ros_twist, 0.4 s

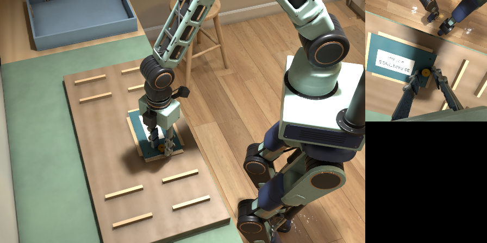R 420 202 60, 0 0 -100, -90 43 0, 36. Camera 204 962 1052, 13 -65 -75, -98 -20 0

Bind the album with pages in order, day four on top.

twist: {linear: {x: 0.001, y: 0.000, z: 0.001}, angular: {x: 0.01, y: 0.00, z: 2.03}}
gripper: {position: 0.036}
